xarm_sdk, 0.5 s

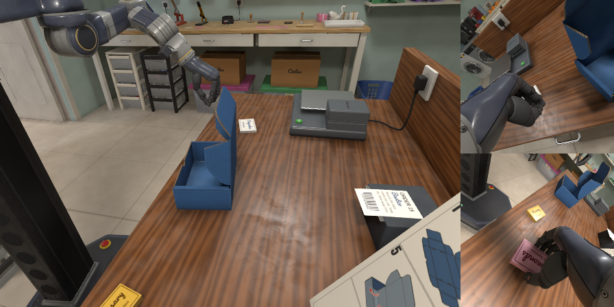R 398 -508 51, 0 0 -100, 1 100 0, 51, tips 16 12 124, 21 78 125, 4 78 125, -12 77 122, -28 85 109. L 438 242 136, -1 0 -100, -100 0 1, 0, tips 14 -43 121, 22 -49 125, 4 -49 125, -12 -51 122, -28 -53 109. Base. Camera 589 -541 448, -10 84 -54, 100 9 -4
right.set_servo_cartesian([398.1, -508.4, 51.4, -179.9, 0.0, 179.3])
right.set_gripper_position(449)
right.move_thumb(15.7, 12.0, 124.4)
right.move_index(21.1, 78.0, 125.4)
right.move_middle(3.7, 77.5, 125.4)
right.move_ring(-12.3, 76.9, 121.5)
right.move_little(-27.7, 84.9, 109.2)
left.set_servo_cartesian([438.2, 241.6, 135.6, 179.7, 0.0, -90.1])
left.set_gripper_position(0)
left.move_thumb(13.9, -42.6, 120.6)
left.move_index(21.8, -49.0, 125.0)
left.move_middle(4.4, -48.5, 124.6)
left.move_ring(-12.1, -51.3, 122.0)
left.move_little(-28.0, -52.7, 109.4)
base.move(0.0, 0.0, 0.0)

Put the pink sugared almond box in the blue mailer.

right.set_servo_cartesian([397.6, -507.8, 117.3, -179.9, -0.1, 179.4])
right.set_gripper_position(321)
right.move_thumb(15.7, 33.3, 121.3)
right.move_index(21.0, 68.0, 124.1)
right.move_middle(3.9, 70.7, 124.0)
right.move_ring(-11.9, 73.4, 120.9)
right.move_little(-27.7, 83.9, 109.2)
left.set_servo_cartesian([438.2, 241.4, 135.2, 179.7, 0.0, -90.1])
left.move_thumb(16.1, -51.1, 116.2)
left.move_index(20.7, -41.2, 121.1)
left.move_middle(4.5, -45.0, 122.3)
left.move_little(-28.0, -52.6, 109.4)
base.move(0.1, 0.0, 0.0)
